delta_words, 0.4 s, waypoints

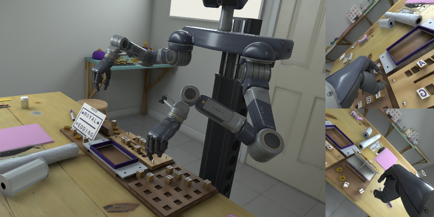R -252 346 1253, 0 100 0, -62 0 -79, 13, tips 15 27 124, 15 67 126, 7 43 74, -10 40 66, -22 39 60. L 22 455 848, -1 100 -1, 74 2 67, 12, tips 15 -28 124, 16 -66 125, 6 -43 73, -10 -41 63, -22 -40 57. Base. Camera 530, 3 32 95, 99 -10 0

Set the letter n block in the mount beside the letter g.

R right 0 close 1t500500500i500500500m500500500r500500500l500500500 L right 51 down 5 near 76 tipaway 1 tipright 1 open 1t500500500i500501500m500499502r500501502l500500501 B500500500
